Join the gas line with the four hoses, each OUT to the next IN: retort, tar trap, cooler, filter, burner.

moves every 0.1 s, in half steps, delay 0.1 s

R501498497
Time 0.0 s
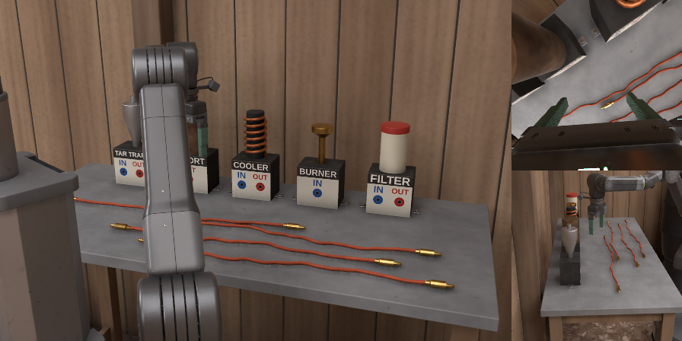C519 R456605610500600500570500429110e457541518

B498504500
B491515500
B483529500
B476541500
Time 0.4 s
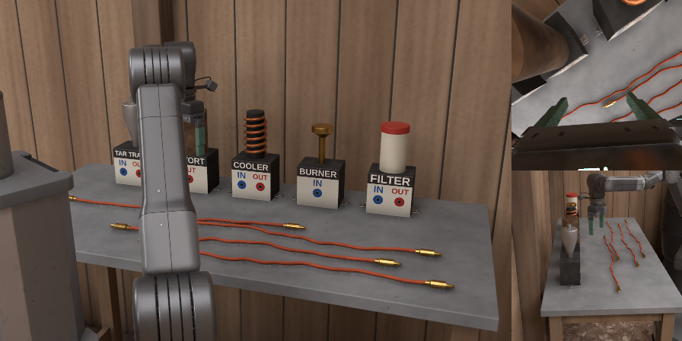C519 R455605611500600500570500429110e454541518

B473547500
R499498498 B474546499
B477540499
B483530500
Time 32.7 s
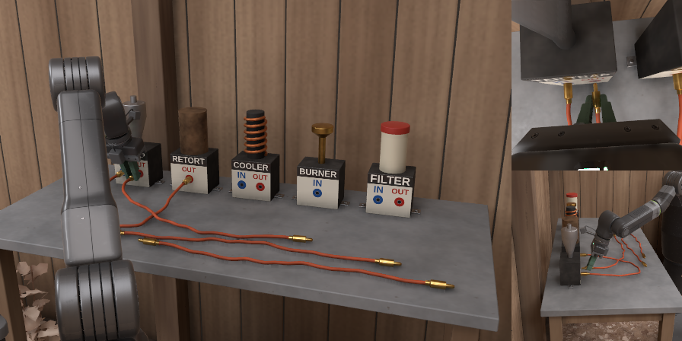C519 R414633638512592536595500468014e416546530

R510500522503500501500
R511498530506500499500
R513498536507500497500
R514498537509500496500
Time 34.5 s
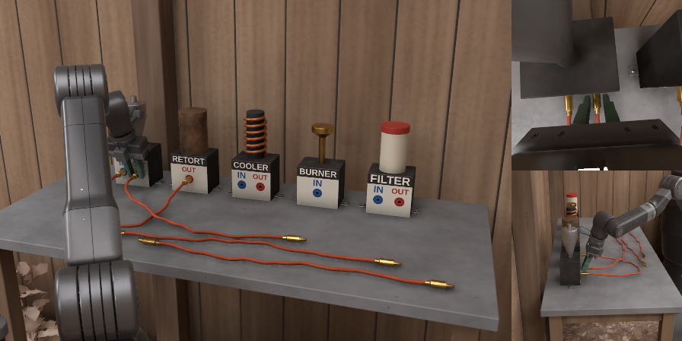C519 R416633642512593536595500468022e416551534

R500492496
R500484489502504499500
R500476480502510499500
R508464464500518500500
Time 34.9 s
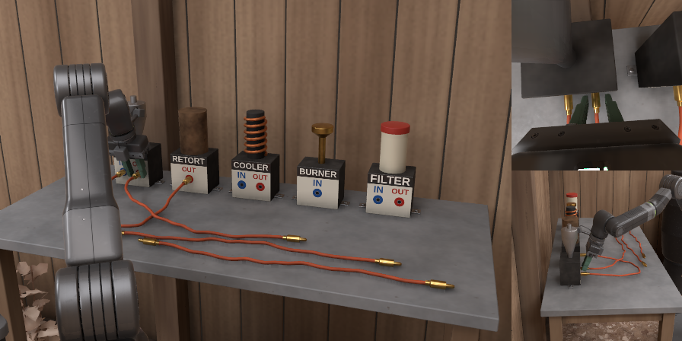C519 R416632642513592536594500467030e416550533

R525458448500524500500
R550468434500530500500
R574484429500534500500
R586494427500534500500
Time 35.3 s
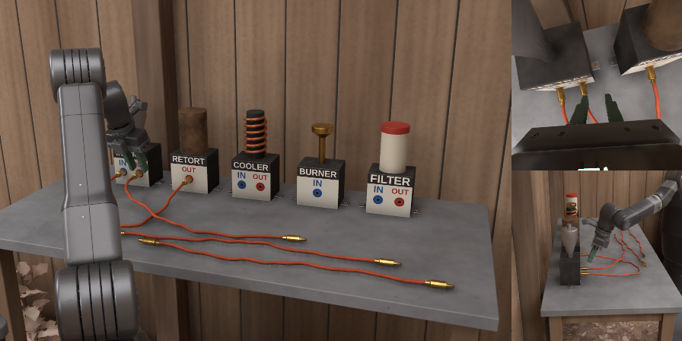C519 R420626634517592534589500454030e418541525

R591496428500532500500
R590498430500532500500
R590500430500532500500
R589500428500532500500
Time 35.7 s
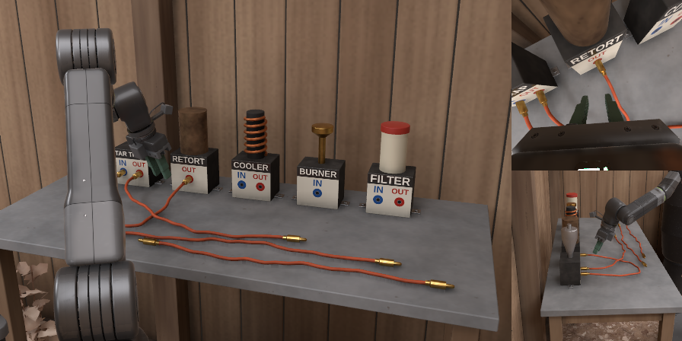C519 R440625617526592529573501432030e426531517

R589498428499532498500
R590498430499532498500
R590500430500532500500
R589500428500532500500
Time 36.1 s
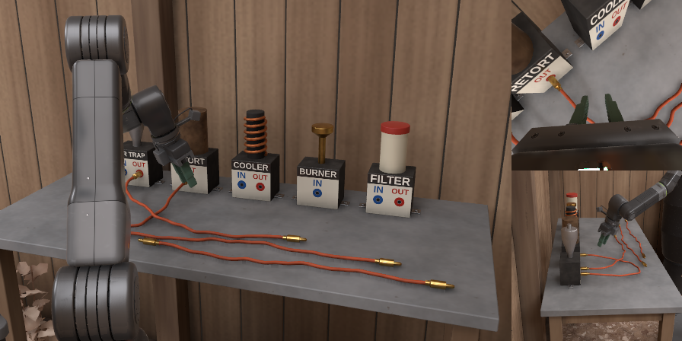C519 R459625602532592522555501416030e433526509

R589498428499532498500
R587498429499532498500
R587498429500532500500
R587498429500532500500
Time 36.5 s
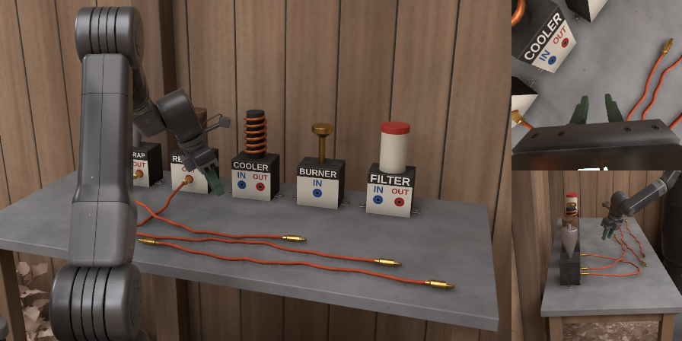C519 R476625589536592515536501407030e440522503

R589500428500532500500
R588500427499532498500
R586498427499532498500
R585500430500532500500
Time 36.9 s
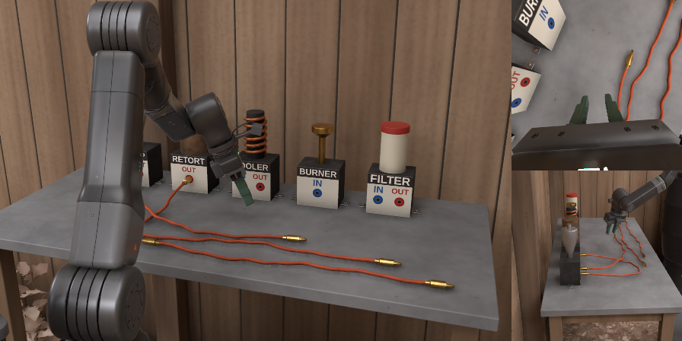C519 R495625574538592506513501401030e447520499

R585504430500532500500
R574516439497530499500
R558528453497528499500
R536530473500520500500
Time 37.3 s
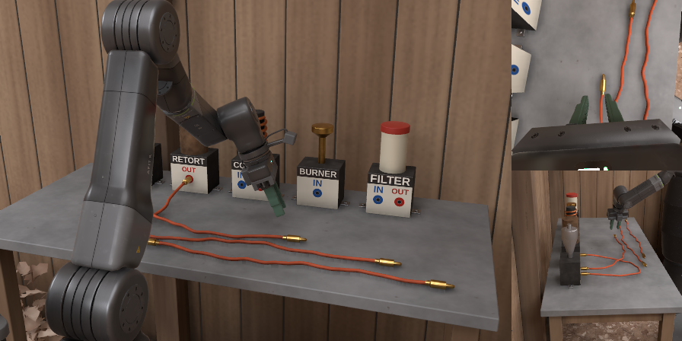C519 R515627558538592495487500401030e455520496

R516524486502512499500
R504514494
R501504497499502498500
hold
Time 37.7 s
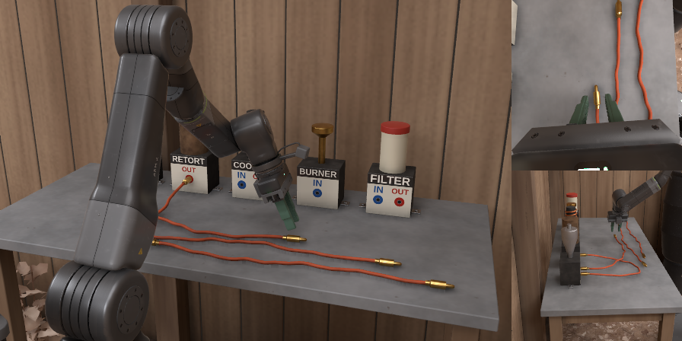C519 R520632554538592491477500403030e458522499

hold
hold
hold
R497508499
R498520501
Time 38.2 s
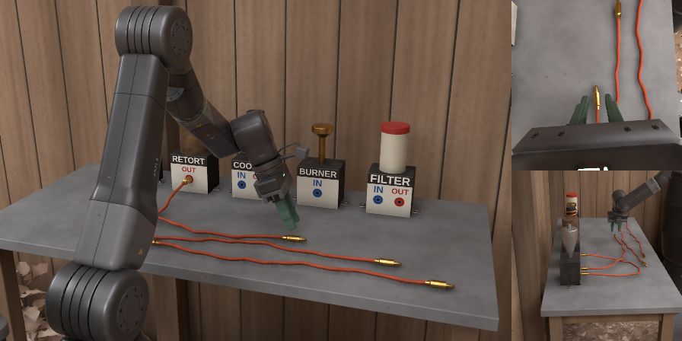C519 R520632554538592491476500403030e458522499

R498532501501500502500
R497538499
R499532498
R499520498
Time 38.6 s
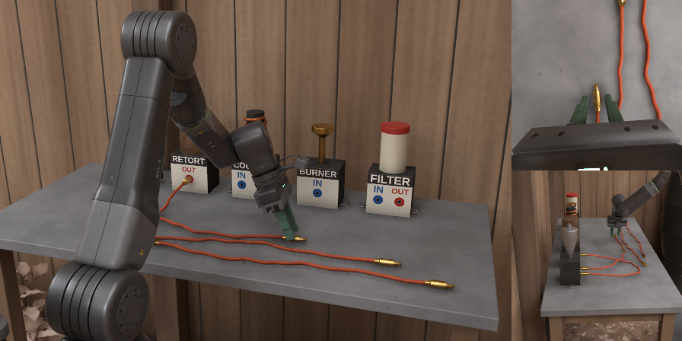C519 R520640555537592491476500403030e460524503

R499508498
hold
hold
R499500498500502500470
hold
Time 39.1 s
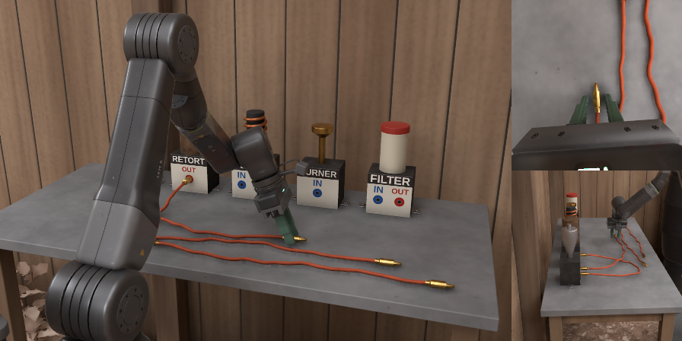C519 R520642555537592491476500403030e460525504

hold
hold
hold
hold
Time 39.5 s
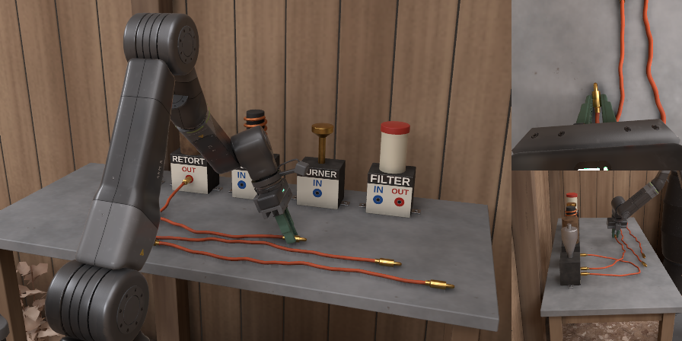C519 R520642555537592491475500403014e460525505

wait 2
R499490498502494499500
R500478500502488499500
R498458501500480500500
R498446505500470500500
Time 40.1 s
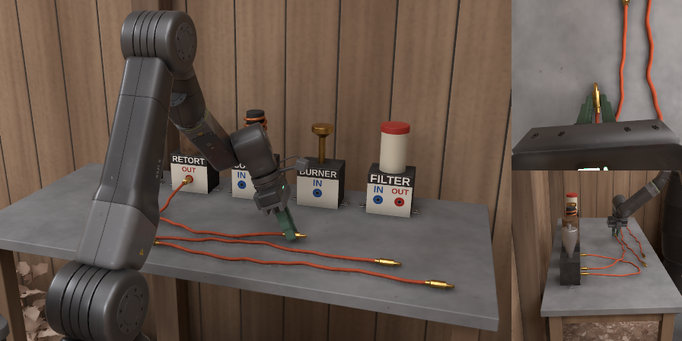C519 R520639555538592493481501402014e460524503

R490444513500464500500
R484452522500462500500
R474466535500462500500
R467478545500462500500
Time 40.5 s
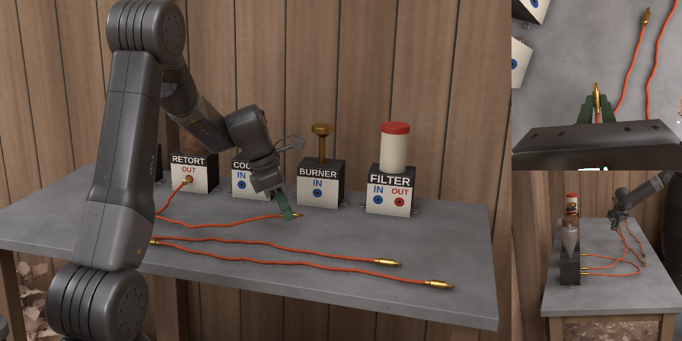C519 R517628559538592503508500400014e456519495

R460490553500462500500
R455496557500462500500
R452500560501462502500
R450500561501462502500
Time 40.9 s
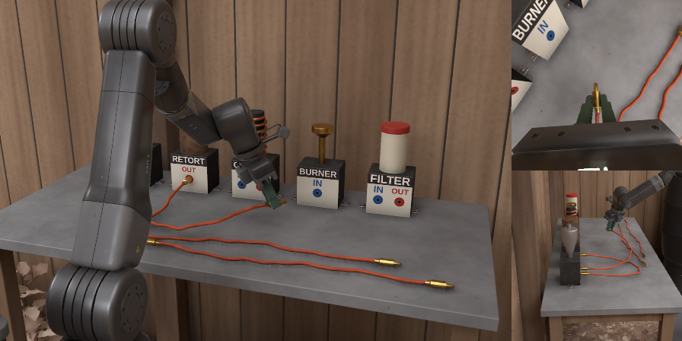C519 R509626571536592514535500406014e453519496

R450500561500460500500
R450500561500460500500
R452500560501462502500
R452500560501462502500
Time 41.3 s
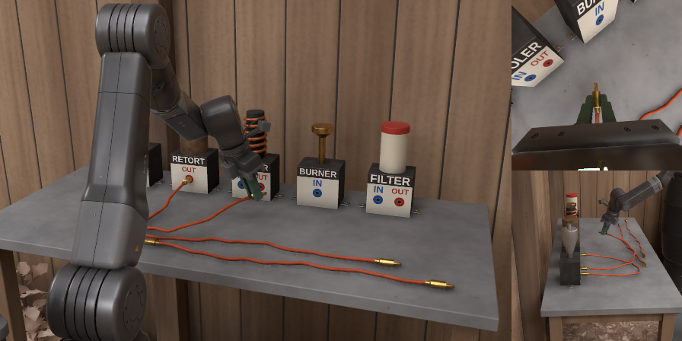C519 R499627583531592522558500419014e450521500

R453500558501462502500
R456500559500462500500
R463506560502462499500
R473514558503462501500
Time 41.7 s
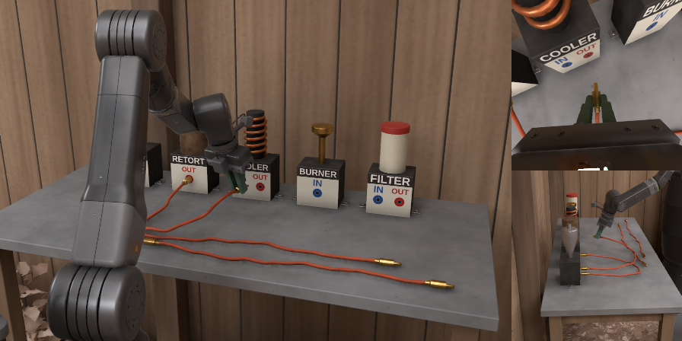C519 R488627598523593530581500441014e448524506

R486522554501462502500
R497524549500466500500
R504520535500476500500
R504512520500484500500
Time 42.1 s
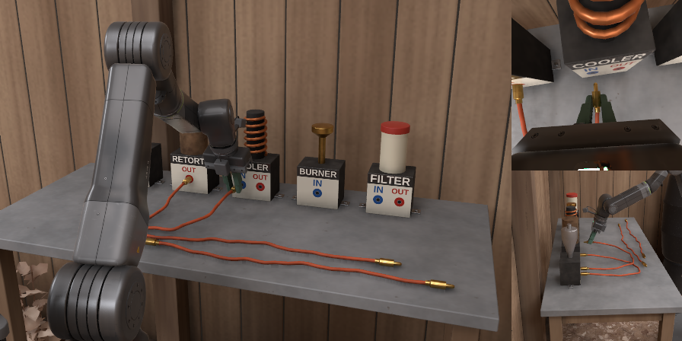C519 R486632610514593535593500464014e449529514

R503502507
hold
hold
R499498498
hold
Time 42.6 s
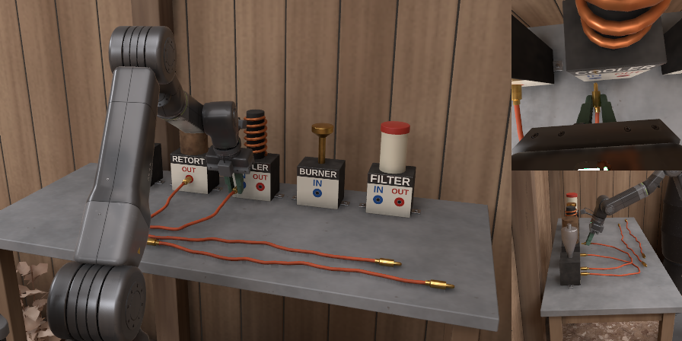C519 R486633612512593536595500468014e450531517

R501498502
R505496507
R507496512
R506498515
R507498521502500499500
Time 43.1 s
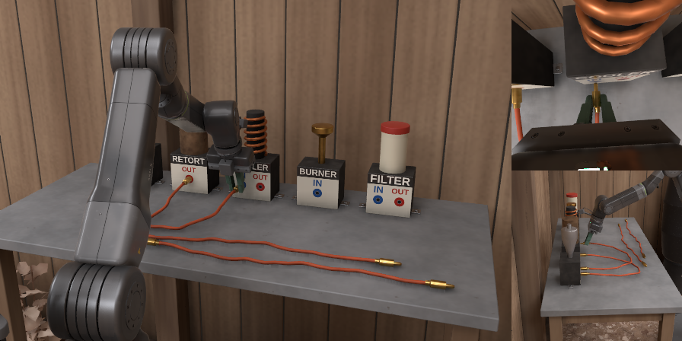C519 R487633613512593536595500468014e451532518

R510498528504500498500
R513498534508500499500
R513498536510500498500
R512498532
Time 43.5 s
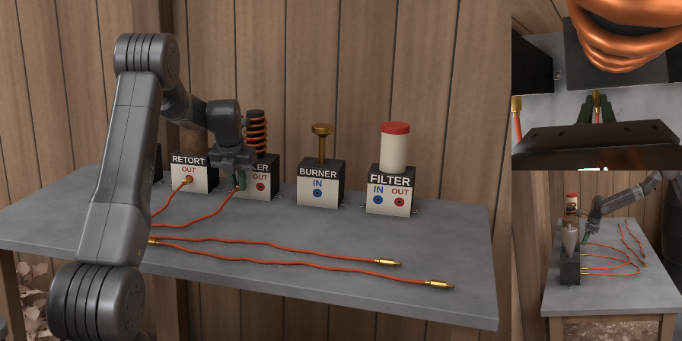C519 R488633617512593536595500468014e451535521

R509498526
R505498511504500498500
R499498498502500499500
R498498495500500500500
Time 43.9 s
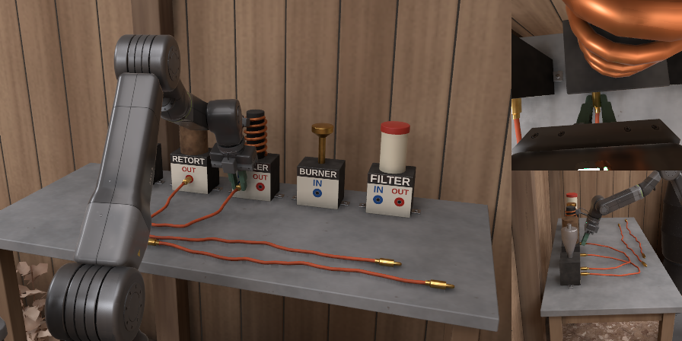C519 R489634617512593536595500468014e452536521

hold
hold
R499498498500500500516
R500498500
hold
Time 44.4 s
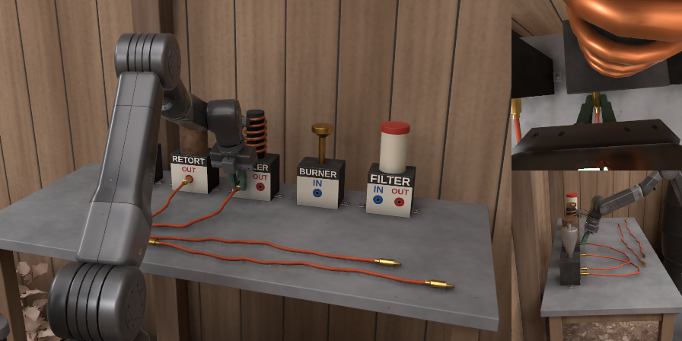C519 R489634617512593536595500468014e451535521

hold
R499496498
R500492496
R500484489500504500500
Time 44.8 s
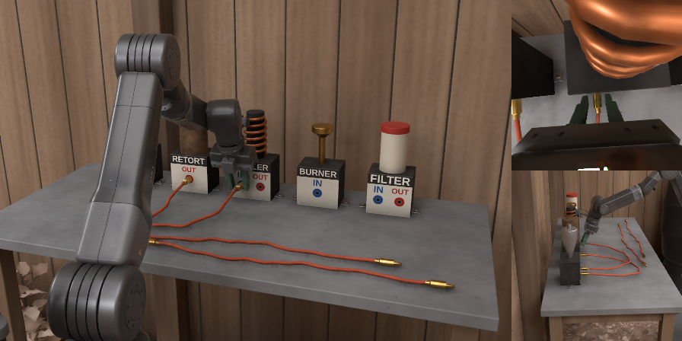C519 R488634618512593536595500468030e451535521

R500478480500508500500
R504468465502518499500
R515460450502526499500
R535466435500532500500
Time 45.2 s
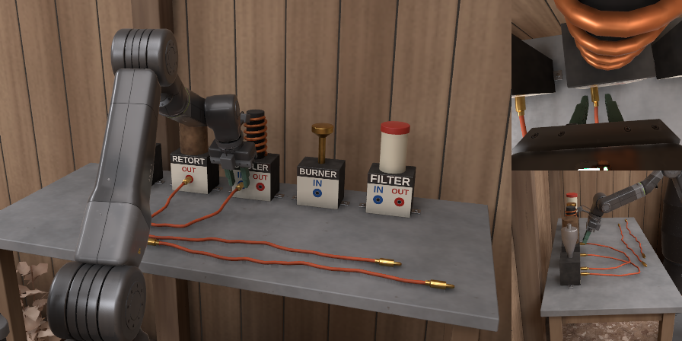C519 R489630615514593535593500464030e450532517

R554480424500536500500
R569492418500538500500
R575496417500538500500
R577498416500536500500
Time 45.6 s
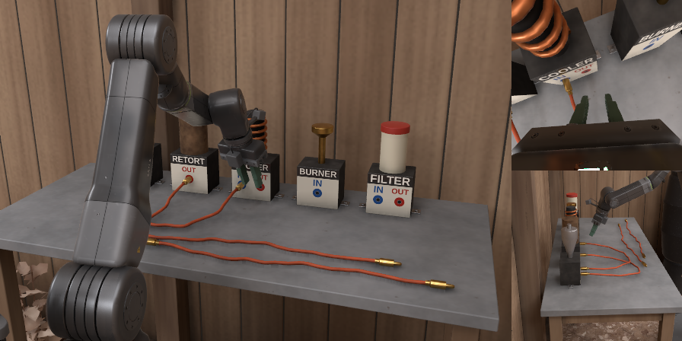C519 R497625601522592531582500442030e452525508

R577498416500536500500
R576498414500538500500
R576500414499538498500
R574500415501538497500
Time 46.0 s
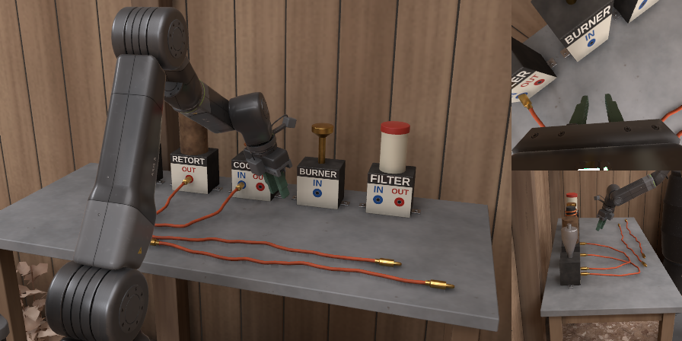C519 R514625583529593524563501422030e457522501

R574498415501536497500
R574498415500536500500
R574498415500538500500
R574500415499538498500
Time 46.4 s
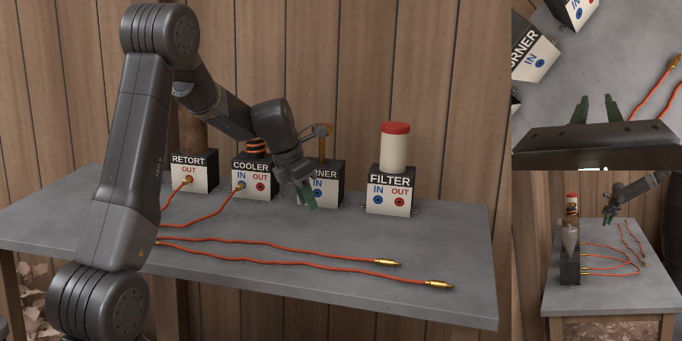C519 R532625563536592515536501407030e462520495

R574500415499536498500
R572498416499536498500
R572498416499538498500
R572500416500538500500
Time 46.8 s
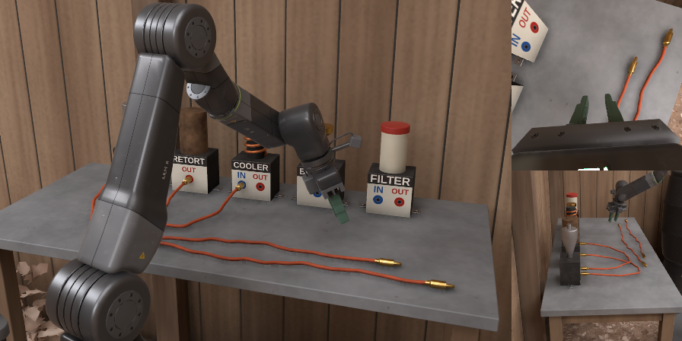C519 R548625545539592504509501400030e469521491

R570506419500536500500
R558516433499534498500
R543528453499530498500
R526530474499522498500
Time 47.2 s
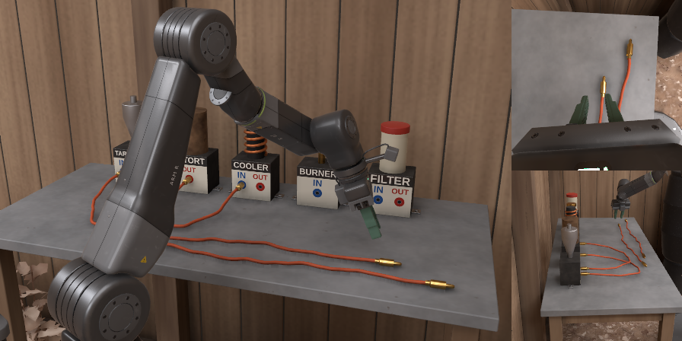C519 R563627529538592494482501402030e477523489

R511524486499514498500
R502512495
R499502498500502500500
hold
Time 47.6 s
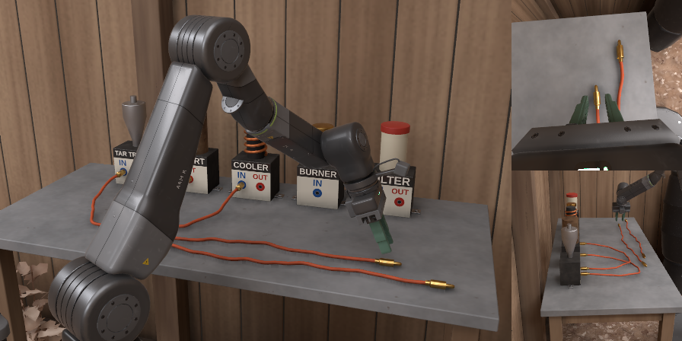C519 R567632525538592489471500404030e481525491

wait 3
R498498501
R496498502
hold
hold
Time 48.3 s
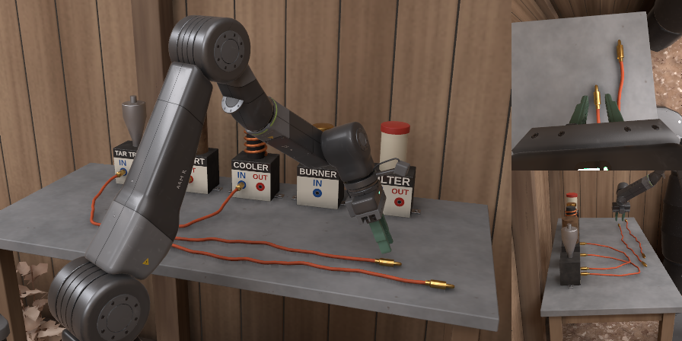C519 R567632525538592489470500404030e481526491

hold
R499508498
R500520500500502500500
R500534500
R499540498501502502500
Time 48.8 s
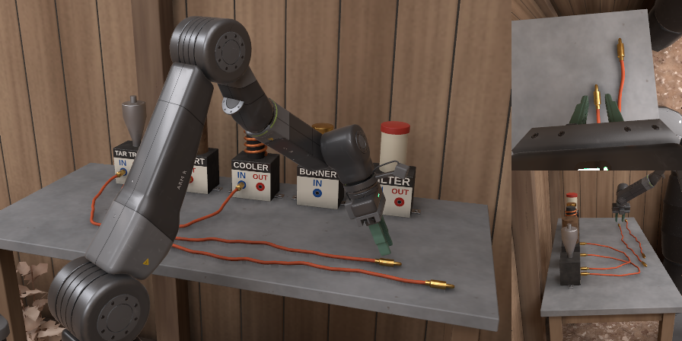C519 R567634525538592489470500405030e482526492

R499534498
R499522498500500500500
R497510499
hold
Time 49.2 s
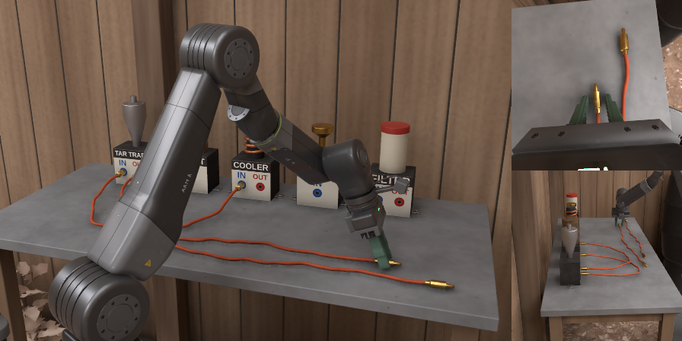C519 R567641525537592488469500405030e485529495

hold
R497500499500500500470
hold
hold
R500500500
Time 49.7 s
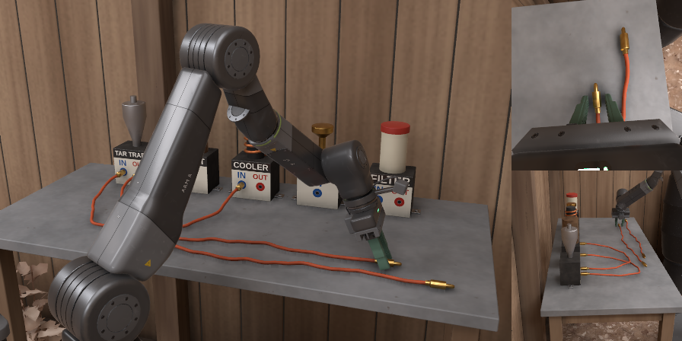C519 R567642525537592488469500405022e485529495

R500500500
hold
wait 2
R499484498
R498464501
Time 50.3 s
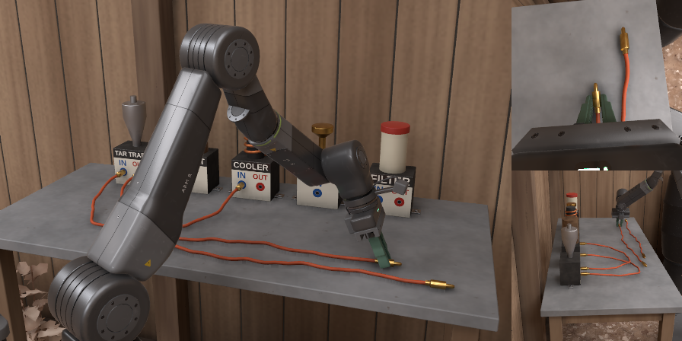C519 R567642525537592488469500405014e485529495

R502438510500494500500
R505428522500486500500
R508440538500474500500
R512466552500466500500
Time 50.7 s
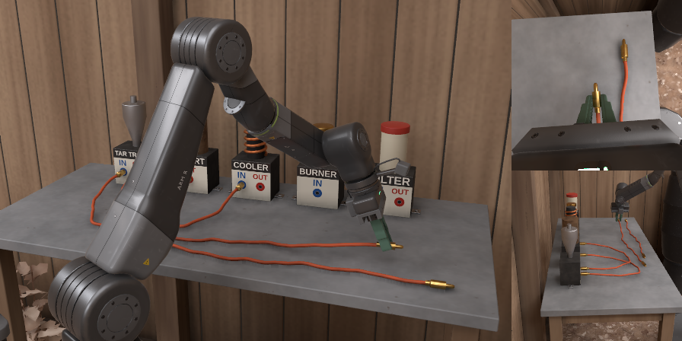C519 R567631528538592490474500403014e481526492

R513486560500462500500
R513496560500460500500
R510498559500460500500
R510498559500462500500
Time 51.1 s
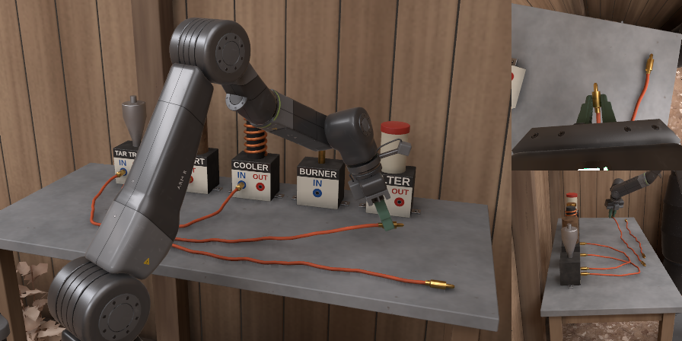C519 R570626538539592499497500400014e481527494

R509498560502462499500
R507500560503460501500
R504500559501460502500
R502500558500462500500
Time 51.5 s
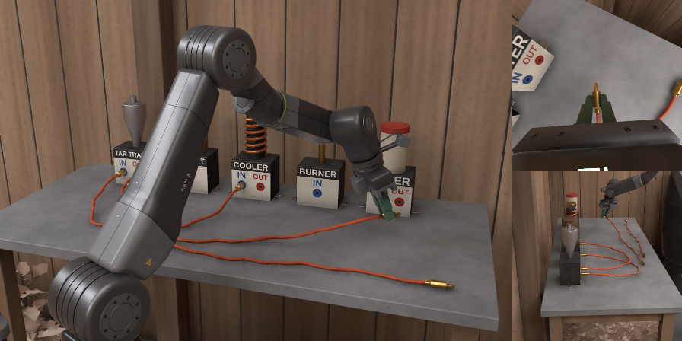C519 R572626551538592510526500403014e484530498

R498500560500462500500
R493500558500460500500
R490504552500460500500
R491506545502462499500
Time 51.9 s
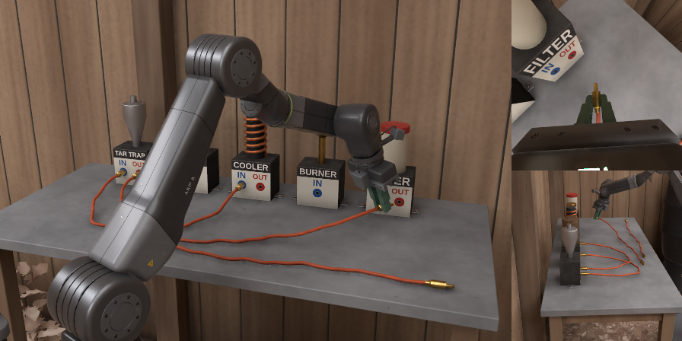C519 R572627566532592521556500417014e486534503

R495510537502462499500
R497510534500460500500
R500514530501460502500
R501514528501462502500
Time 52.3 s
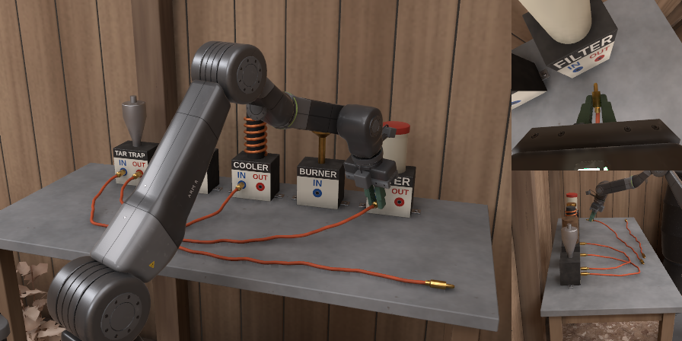C519 R571629575525592530577500437014e489538506

R502514525500462500500
R501512523500464500500
R503510516500472500500
R502506510500482500500
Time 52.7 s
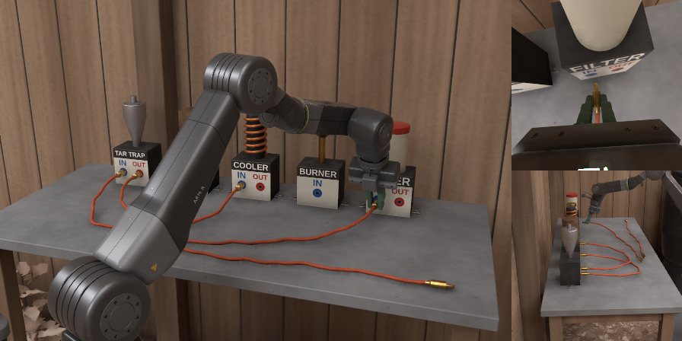C519 R572632580516592535591500458014e493544509

R499502503500492500500
hold
hold
hold
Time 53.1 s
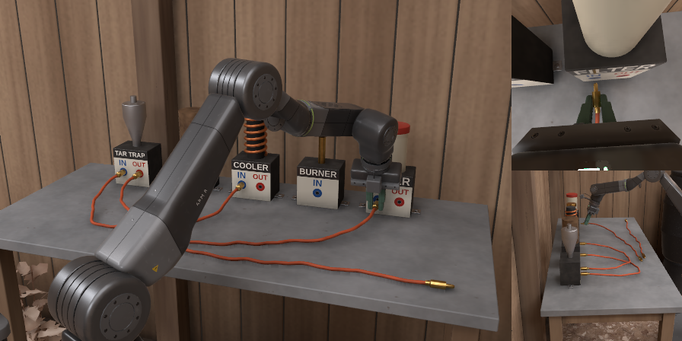C519 R572634583512592536595501468014e495545510

R500496504
R502496510
R505496515
R505498517
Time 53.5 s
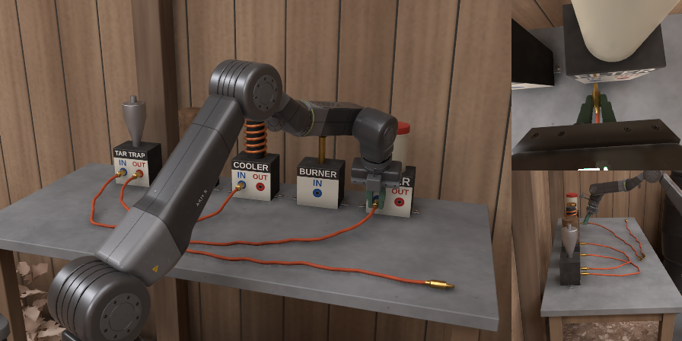C519 R572633584512592536595500468014e495546511

R506500524502500499500
R508498529505500498500
R511498535507500497500
R512498536509500496500
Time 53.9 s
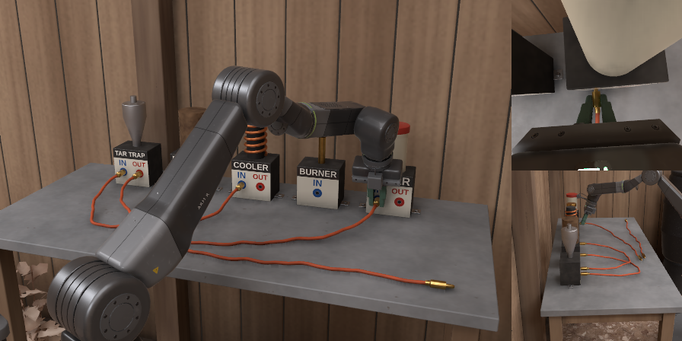C519 R574633587512592536595501468014e496550513

R511498530
R509498526507500495500
R505498511505500496500
R501498497501500497500
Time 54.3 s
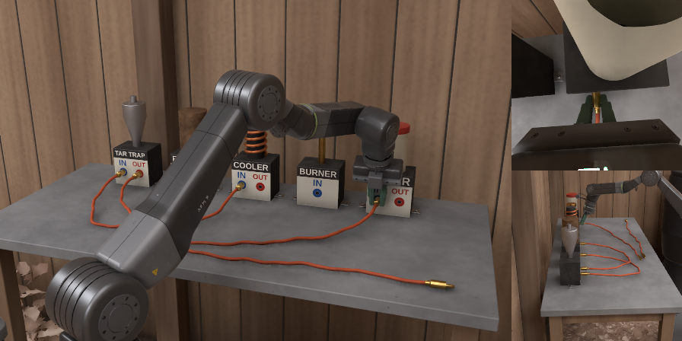C519 R574634589511592537595501468014e497552514

R498498496
R497498499499500498500
R497498499
hold
